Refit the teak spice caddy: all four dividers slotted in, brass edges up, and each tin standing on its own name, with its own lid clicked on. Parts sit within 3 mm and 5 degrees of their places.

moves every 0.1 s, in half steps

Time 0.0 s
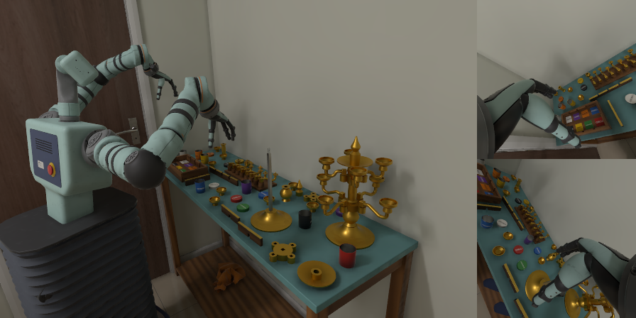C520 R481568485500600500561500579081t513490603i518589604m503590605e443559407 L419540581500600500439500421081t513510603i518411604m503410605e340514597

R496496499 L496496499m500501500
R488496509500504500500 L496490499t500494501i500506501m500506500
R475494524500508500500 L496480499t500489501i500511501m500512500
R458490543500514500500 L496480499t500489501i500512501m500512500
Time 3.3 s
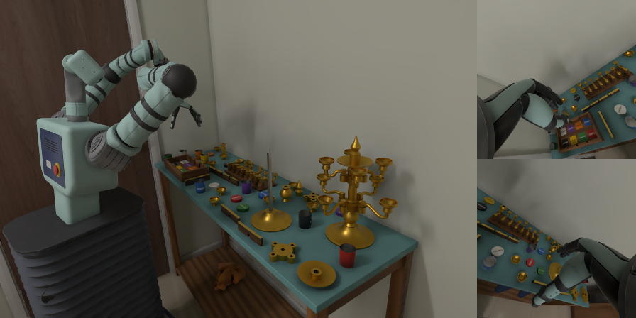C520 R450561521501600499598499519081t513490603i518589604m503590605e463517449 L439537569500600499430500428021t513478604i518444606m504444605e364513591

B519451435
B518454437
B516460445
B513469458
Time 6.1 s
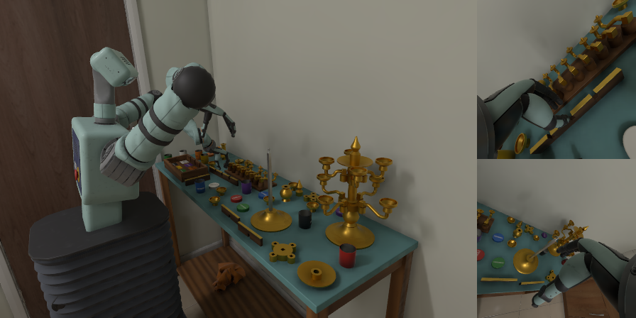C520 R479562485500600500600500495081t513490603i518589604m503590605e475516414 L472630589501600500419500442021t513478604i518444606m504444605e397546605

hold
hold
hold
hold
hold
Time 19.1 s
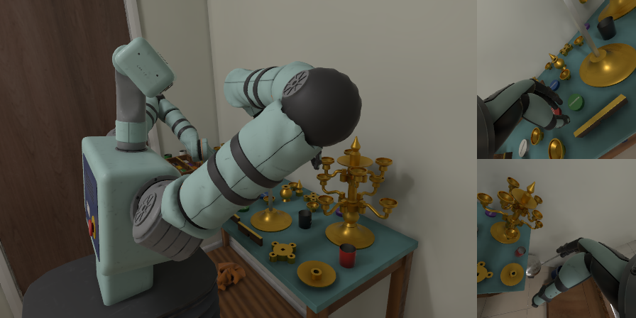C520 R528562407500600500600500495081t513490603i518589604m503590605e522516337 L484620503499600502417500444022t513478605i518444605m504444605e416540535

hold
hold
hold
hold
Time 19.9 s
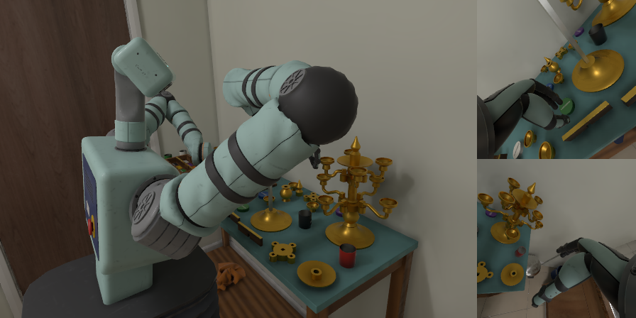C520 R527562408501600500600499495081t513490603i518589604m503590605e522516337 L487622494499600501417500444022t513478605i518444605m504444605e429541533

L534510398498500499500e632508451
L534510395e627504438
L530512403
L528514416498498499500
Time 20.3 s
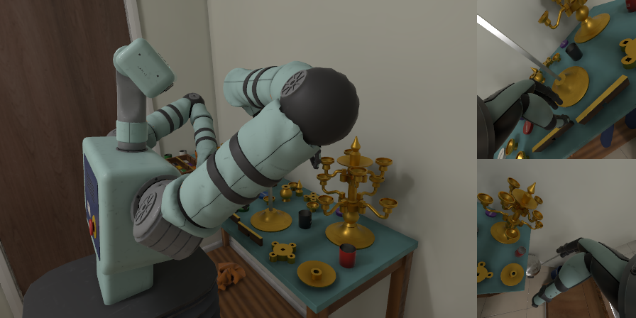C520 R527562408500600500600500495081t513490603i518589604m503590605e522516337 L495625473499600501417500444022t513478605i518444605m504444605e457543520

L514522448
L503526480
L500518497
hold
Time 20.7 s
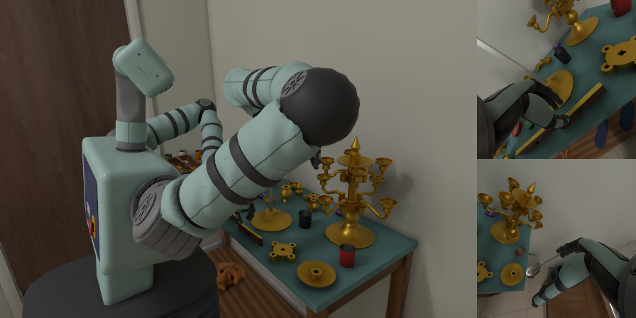C520 R527562408500600500600500495081t513490603i518589604m503590605e522516337 L497630465500600500418500443022t513478605i518444605m504444605e465548514

L497498500
hold
hold
hold
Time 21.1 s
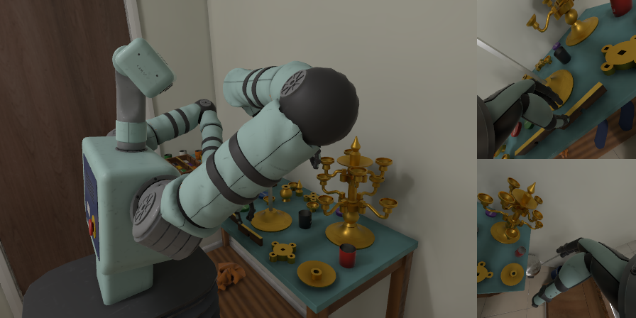C520 R527562408500600500600500495081t513490603i518589604m503590605e522516337 L497630466500600500418500443022t513478605i518444605m504444605e465548514

hold
hold
hold
L496498502
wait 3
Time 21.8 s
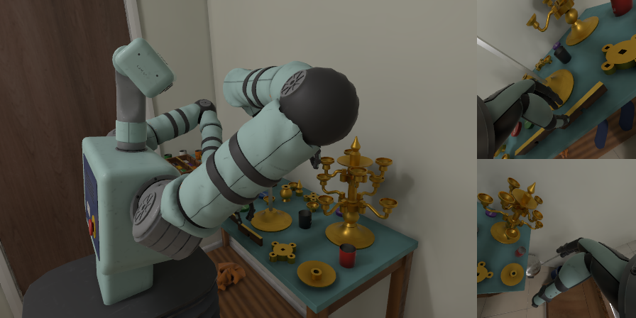C520 R527562408500600500600500495081t513490603i518589604m503590605e522516337 L497631466500600500418500443022t513478605i518444605m504444605e465548514

L498510499
L498526496
L498534496
L498532499
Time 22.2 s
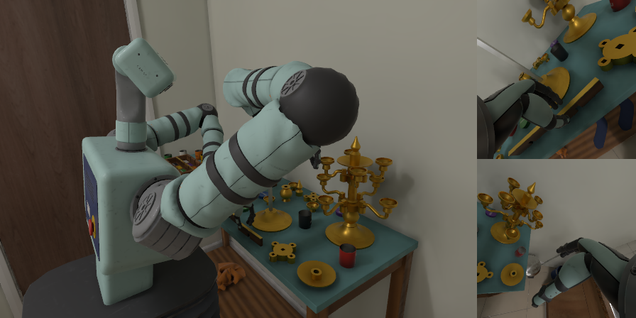C520 R527562408500600500600500495081t513490603i518589604m503590605e522516337 L497636465500600500418500443022t513478605i518444605m504444605e467552514

L497524500
L497514500
hold
hold
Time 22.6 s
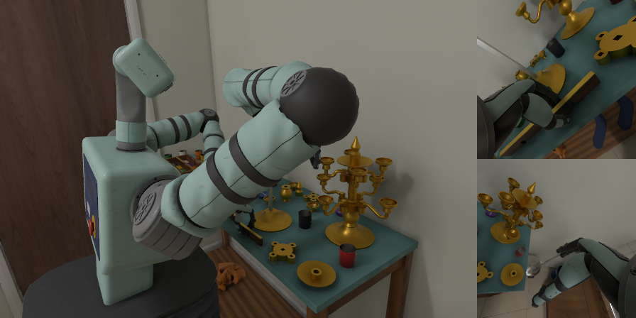C520 R527562408500600500600500495081t513490603i518589604m503590605e522516337 L497640465500600500418500443022t513478605i518444605m504444605e467556513

L498498499
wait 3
Lt500493500i500505500m500505500
hold
Li500506500m500505500
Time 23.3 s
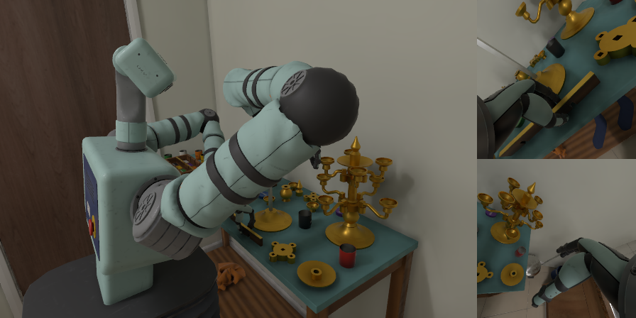C520 R527562408500600500600500495081t513490603i518589604m503590605e522516337 L497640465500600500418500443015t513474605i518447606m504447605e467556513

Lt500494500i500506500m500505500
Lt500494500i500506500m500505500
Lt500494500i500506500m500505500
Lt500497499i500503499m500501499
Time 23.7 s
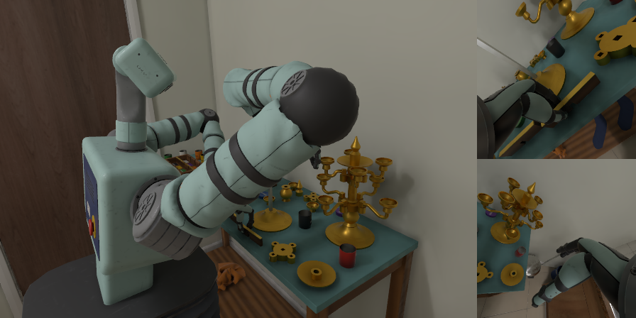C520 R527562408500600500600500495081t513490603i518589604m503590605e522516337 L497640465500600500418500443006t513470606i518452606m504451606e467556513

Lt500492497i499505498m500502499
Lt501487495i499508496m500503498
Lt502484494i499510496m500505498
L497486500
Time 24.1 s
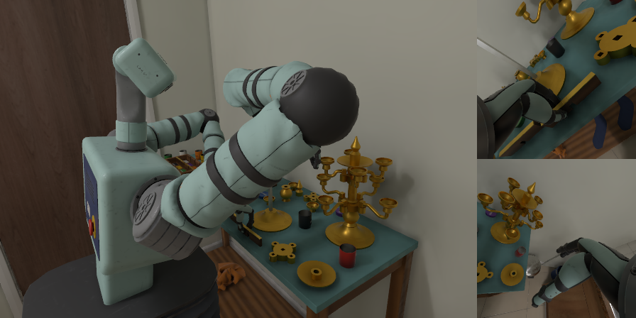C520 R527562408500600500600500495081t513490603i518589604m503590605e522516337 L497640465500600500418500443005t513469605i518452606m504451606e467556513

L497468500
L495446506501498498500i499511496
L491424516501492498500
L483418530501484498500
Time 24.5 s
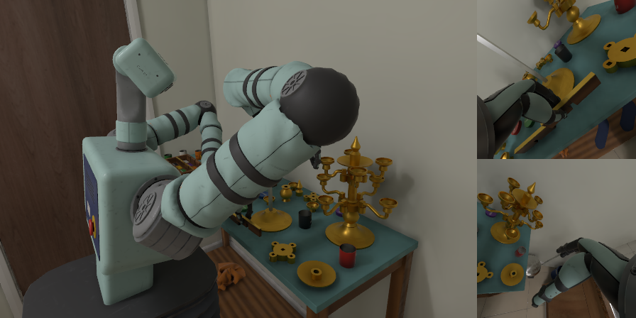C520 R527562408500600500600500495081t513490603i518589604m503590605e522516337 L497629467501600500419501441004t513468605i518452606m504451605e464547515

L474426548502474497500
L470434560504468498500
L468440563504466498500
L471448556504468498500e451440506
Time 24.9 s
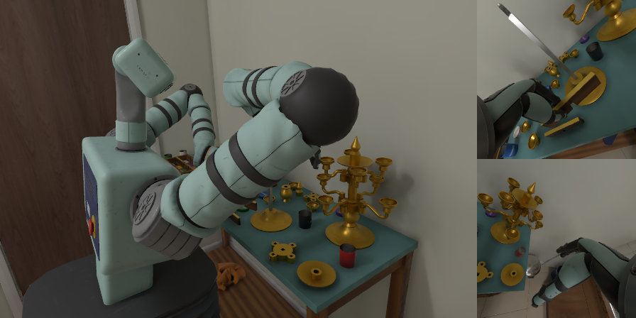C520 R527562408500600500600500495081t513490603i518589604m503590605e522516337 L491615479503600502434504425004t513468605i518452606m504451605e452533520

L476460545503474500500e471396456
L480468537504478501500e485354406
L481462538506478499500e482362387
L477452548506474499500e461394408
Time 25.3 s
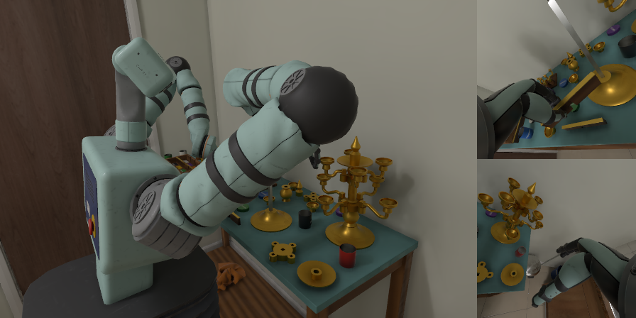C520 R527562408500600500600500495081t513490603i518589604m503590605e522516337 L486607488503600505448506415004t513468605i518452606m504451605e447507504

L471444558504468498500e440440467
L468444566504464498500e426484529
L468448566506466499500e425508554
L472458554504472501500e442516544
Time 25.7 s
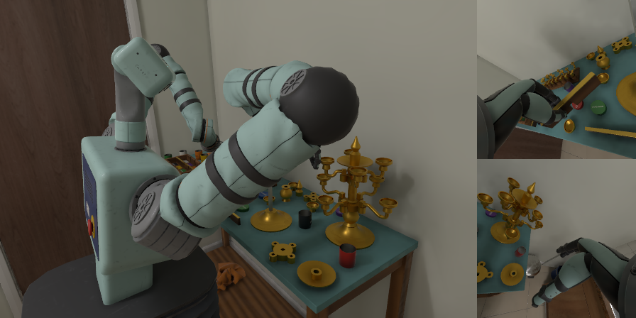C520 R527562408500600500600500495081t513490603i518589604m503590605e522516337 L480596502503600508470509405004t513468605i518452606m504451605e430501506

L482468537504480501500e461512528
L490480517504488501500e482508514
Le499504504
hold
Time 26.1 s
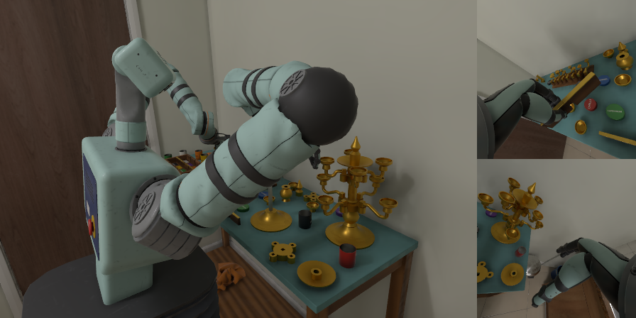C520 R527562408500600500600500495081t513490603i518589604m503590605e522516337 L478592507502599510480510403004t513468605i518452606m504451605e424503510

hold
B500501500
B500509500
B499524499
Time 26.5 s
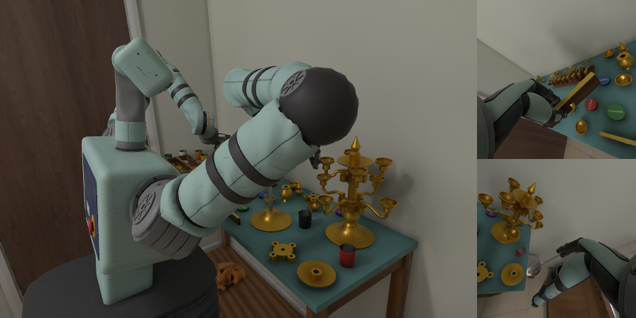C520 R527562408500600500600500495081t513490603i518589604m503590605e521516338 L477591507502599511480511403004t513468605i518452606m504451605e424502512

B499538499
B499545499
B499544499
B499534500
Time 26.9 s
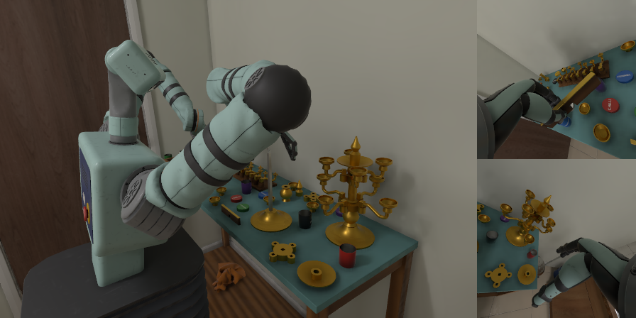C520 R515561425501600499600499495081t513490603i518589604m503590605e511516353 L466592524502599510480510403004t513468605i518452606m504451605e414503527

B499518500
hold
hold
hold
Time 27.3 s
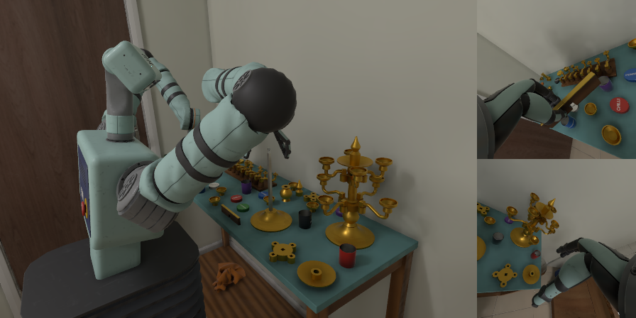C520 R515562426500600500600500494081t513490603i518589604m503590605e509517355 L465591525502599511479511403004t513468605i518452606m504451605e413502529

L494500508
Lt501486495m500506497
hold
hold
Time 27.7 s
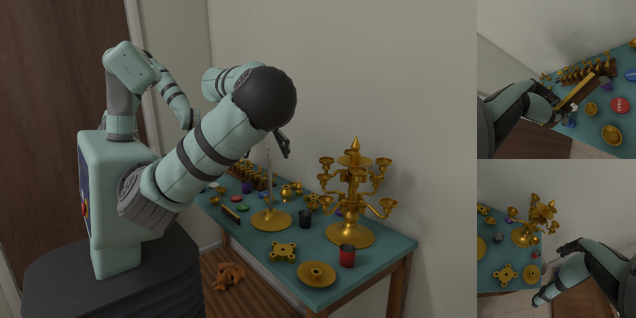C520 R514561428501600499600499494081t513490603i518589604m503590605e509516356 L464592527502599510479511403004t513469605i518452606m503452605e412502530

hold
hold
L487504518500496500500e489518522
L473512542501490498500e471538546
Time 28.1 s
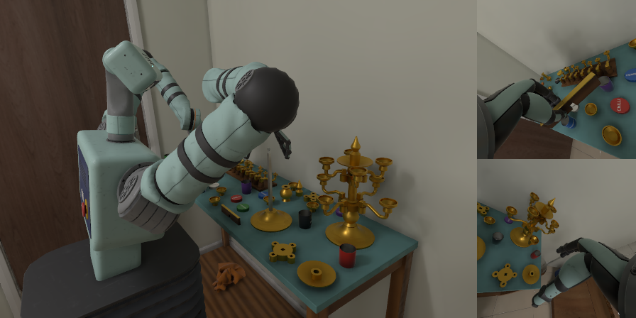C520 R514562427500600500600500494081t513490603i518589604m503590605e509516356 L464592528502599511481511403004t513469605i518452606m503452605e411504532

L462518567503484500500e450560563
L454524581503480500500e434578568
L451526586503480500500e423586562
L450524587504480501500e421584548
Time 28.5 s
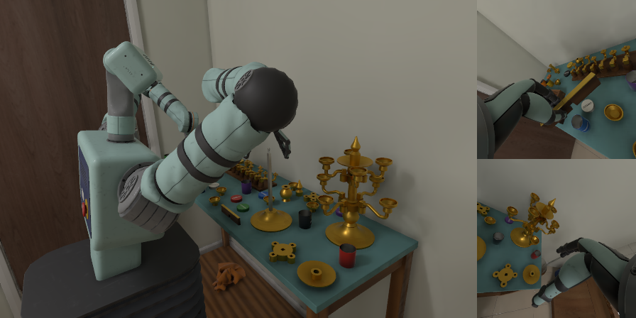C520 R514562428500600500600500494081t513490603i518589604m503590605e509516356 L455598544500599512494512401004t513469605i518452606m503452605e396520546

L450524587506478499500e425578534
L451524586506478499500e433568520
L451524586504478501500e443554510
L452524587504478501500
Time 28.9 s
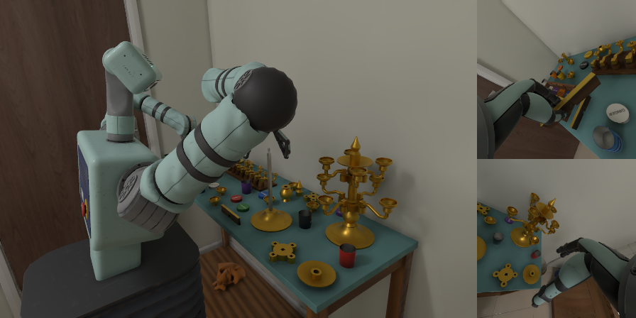C520 R514562427500600500600500494081t513490603i518589604m503590605e509516356 L444604563498599514510514402004t513469605i518452606m503452605e381535550

L452524587506478499500
L451524586506480499500
L451524586504480501500
L454524585504480501500
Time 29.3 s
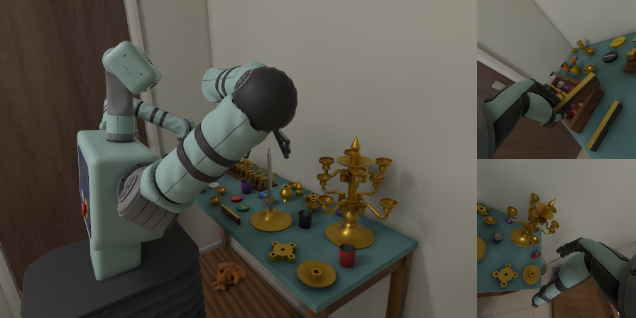C520 R514562428500600500600500494081t513490603i518589604m503590605e509516356 L433610583495599516526517405004t513469605i518452606m503452605e374539550

L454524585504478501500
L452524587504478501500
L452524587504480501500
L455522584504480501500
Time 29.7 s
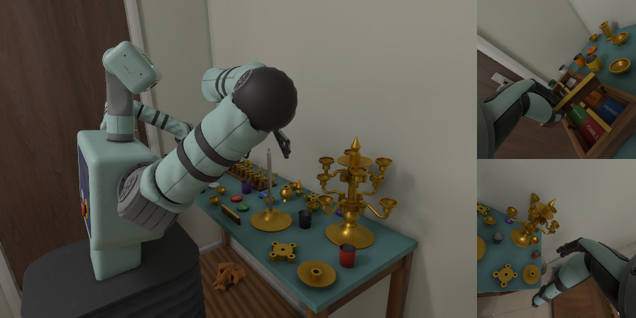C520 R514562428500600500600500494081t513490603i518589604m503590605e509516356 L423616602491598517541519411004t513469605i518452606m503452605e375541551

L458524579504482501500
L464526568503484500500
L480528540503490500500
L495526514
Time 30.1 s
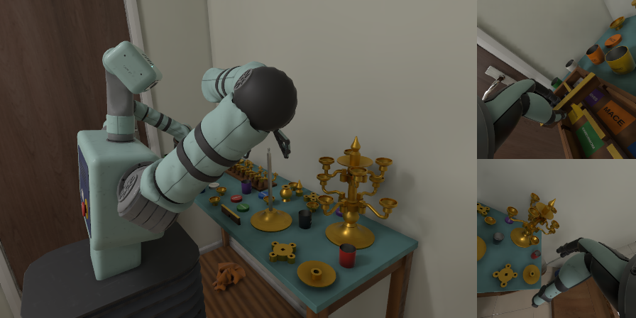C520 R514562428501600500600499494081t513490603i518589604m503590605e509516356 L415623617489598517551520416004t513469605i518452606m503452605e380543553

L499514502
hold
hold
hold
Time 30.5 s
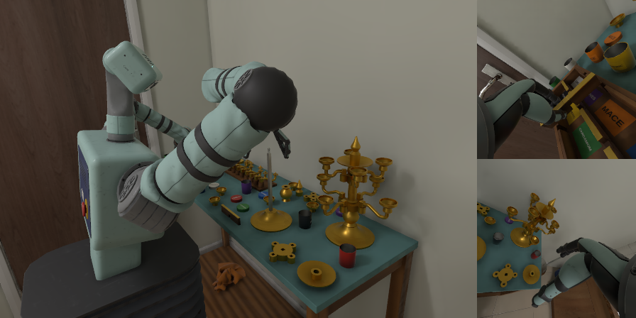C520 R514562428501600500600499494081t513490603i518589604m503590605e509516356 L415625617489598517551521417004t513469605i518452606m503452605e382544554

hold
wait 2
L501494496
hold
hold
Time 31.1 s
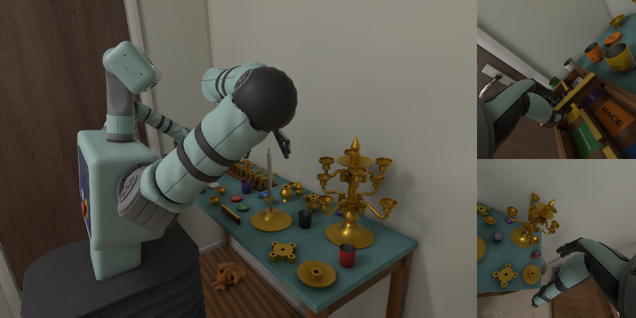C520 R514562428500600500600500494081t513490603i518589604m503590605e509516356 L415625617489598517551521416004t513469605i518452606m503452605e382544554

Lt500486495m501505498
hold
hold
L498502499504502495500
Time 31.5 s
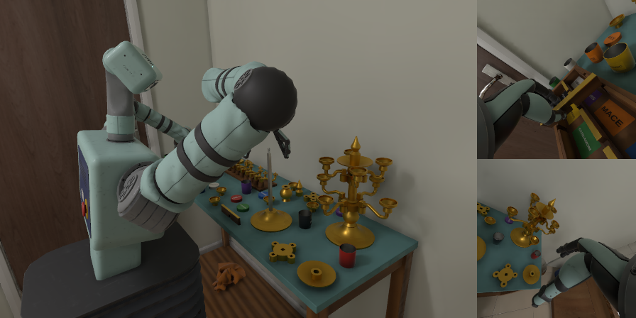C520 R514562428500600500600500494081t513490603i518589604m503590605e509516356 L415625617489598517551521416004t512469605i517452606m504451605e382544554

L497508500506502492500
L497508500
L498506499
L498504499
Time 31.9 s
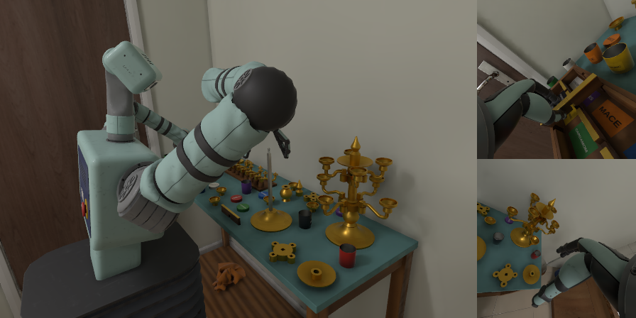C520 R514562428501600500600499494081t513490603i518589604m503590605e509516356 L415627618492598520551521417004t512469605i517453606m504451605e381545554

L500502497
L502500497
L507498498
L506498495498500499500
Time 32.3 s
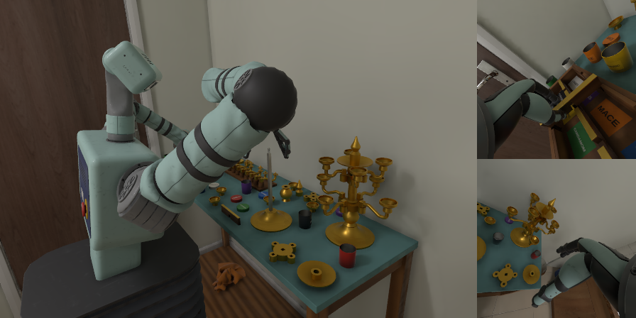C520 R514562428501600500600499494081t513490603i518589604m503590605e509516356 L415628618492598520551521417004t512469605i517452606m504451605e382545554

L505498494497500498500
L501498496490502493500
L496500499484502488500
L493504502480500487500t502486495
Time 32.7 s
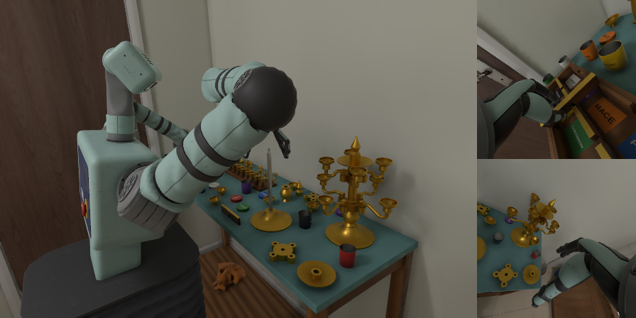C520 R514562428500600500600499494081t513490603i518589604m503590605e509516356 L416629617496599515551515415004t512468605i517452606m504451605e381545554

L495506504478500489500
L498502503486500492500
L498498499
hold
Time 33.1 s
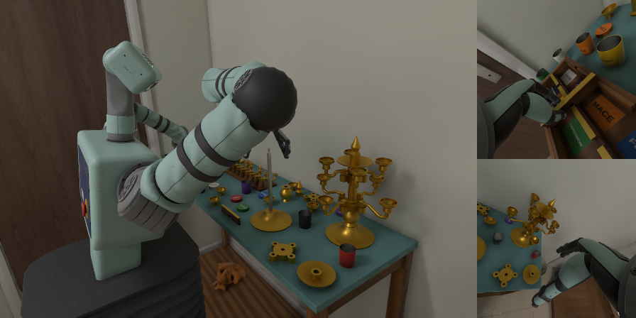C520 R514562428500600500600500494081t513490603i518589604m503590605e509516356 L415631618503600502552500415004t512469605i517452606m504452605e380545554

hold
hold
L498498499498500496500
L497502498496500495500
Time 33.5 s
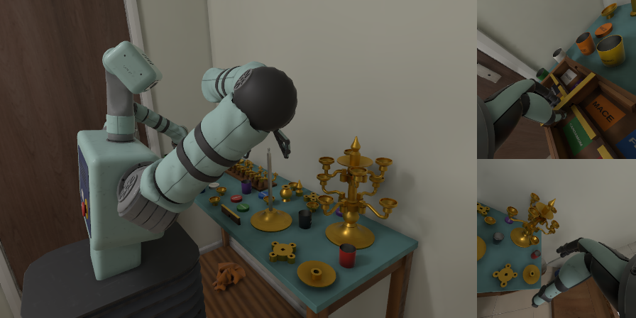C520 R514562428500600500600499494081t513490603i518589604m503590605e509516356 L415631618504600502552499415004t512469605i517452606m504452605e380546554

L497506498497500498500
L500506497
L500502497
hold
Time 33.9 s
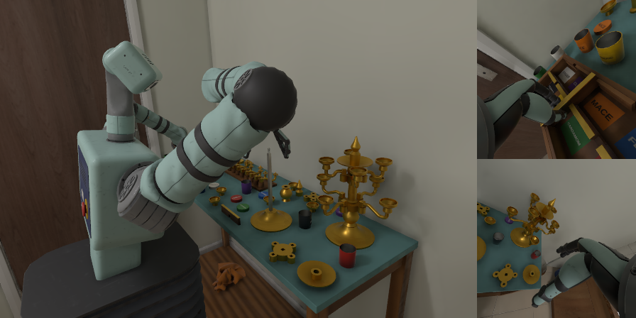C520 R514562428500600500600500494081t513490603i518589604m503590605e509516356 L415633618505600500552497415004t512469605i517452606m504452605e381546554

hold
hold
hold
L500502497
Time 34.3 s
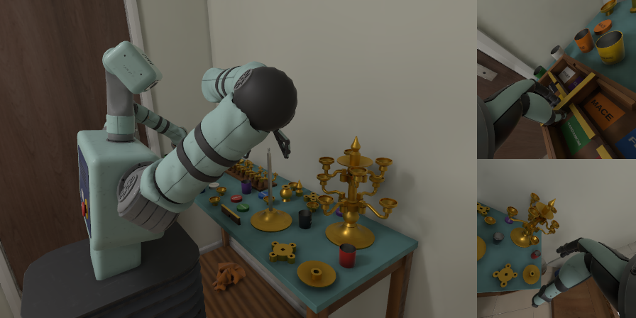C520 R514562428500600500600499494081t513490603i518589604m503590605e509516356 L415633618505600500552497415004t512469605i517452606m504452605e380546554

L500508497502500501500
L500510497
L500508497
hold
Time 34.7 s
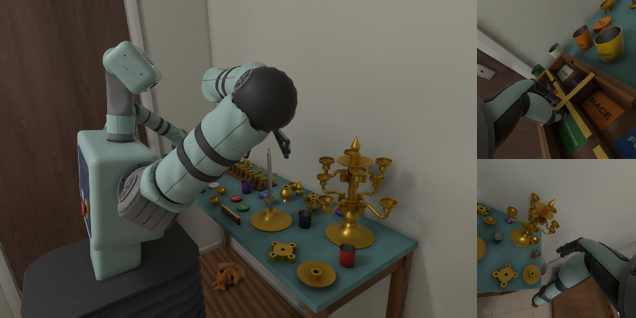C520 R514562428500600500600500494081t513490603i518589604m503590605e509516356 L415635618505600501552498415004t512469605i517452606m504452605e382547554

hold
hold
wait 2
L500498497t501493498i500506498m500502499
Lt501500500i500501500m500501500
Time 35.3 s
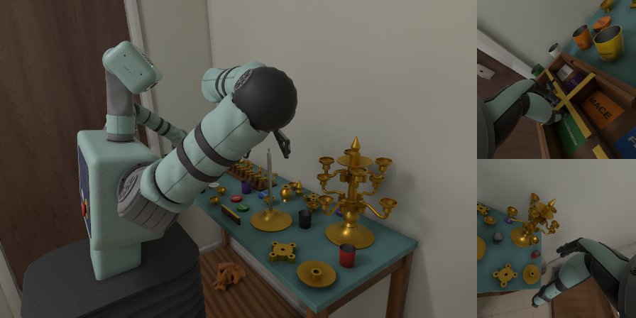C520 R514562428500600500600499494081t513490603i518589604m503590605e509516356 L415636618505600501552498415005t513470605i518452606m504451605e382547554

Lt500501500i500499500m500499500
Lt500501500i500498500m500498500
L500496497t500502500i500498500m500497500
L500490497t500503500i500497500m500497500
L498472499t500508500i500493500m500492500
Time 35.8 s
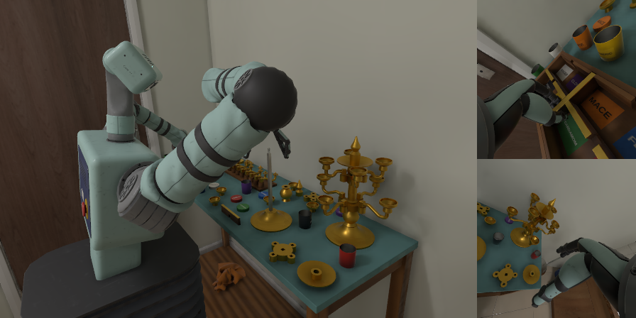C520 R514562428500600500600500494081t513490603i518589604m503590605e509516356 L415635618505600501552498415010t513472605i518449606m504449605e382547554

L500456493500502500500m500495500
L513450470500510500500t500504500
L530454443500520500500t500501499i500499499
L542472421500528500500
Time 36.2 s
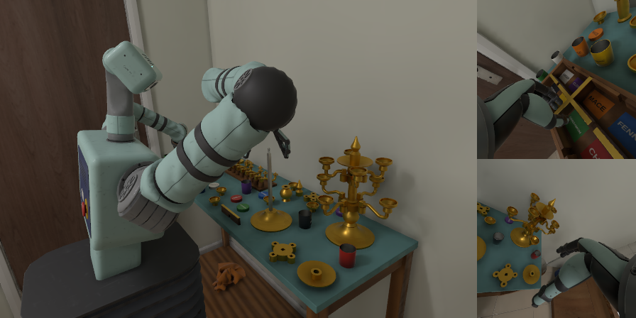C520 R514562428500600500600500494081t513490603i518589604m503590605e509516356 L418626612505600501545499411022t513478605i518443606m504444605e375544552

L548488409500532500500m499500500
L552496404499536502500
L553498402499536502500
L550498403499536502500
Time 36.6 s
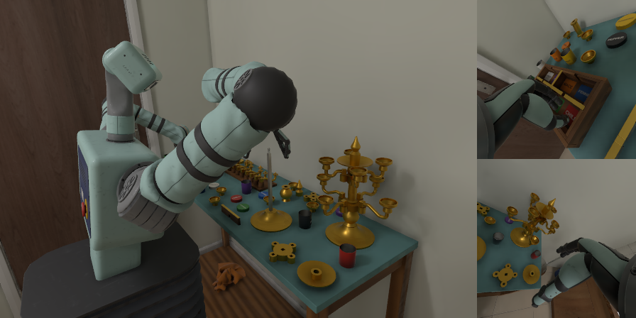C520 R514562428500600500600500494081t513490603i518589604m503590605e509516356 L429625592503600500521500402021t513478604i518444605m503444605e371543550

L550498403497536500500
L552498401498536499500
L552500401500536500500
L552500401499536502500e540496513
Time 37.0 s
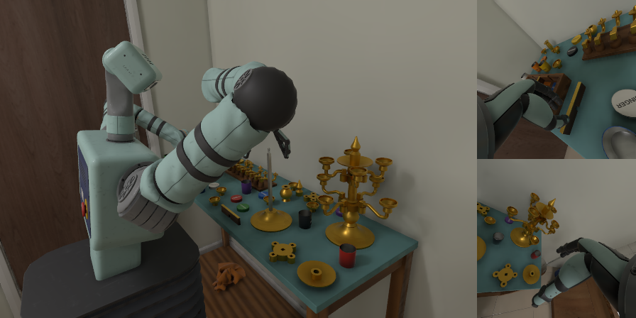C520 R514562428500600500600499494081t513490603i518589604m503590605e509516356 L441625571503600500494500400021t513478604i518444605m503444605e374543551

L550498403499534502500
L550498403498534499500
L550500403497536500500
L550498403499536502500
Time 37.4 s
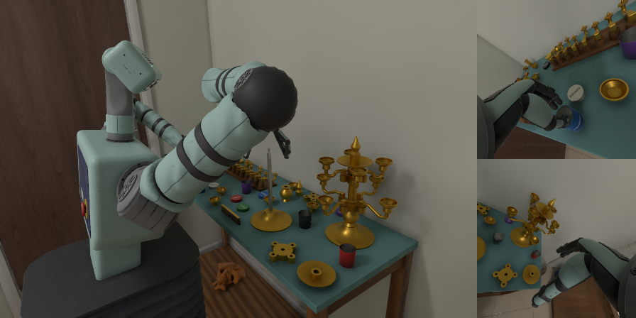C520 R514562428500600500600500494081t513490603i518589604m503590605e509516356 L452625550502600499468500405021t513478604i518444605m503444605e385543554

L550498403500536500500e584502508
L550498403500536500500
L550496403500534500500
L550498403500534500500
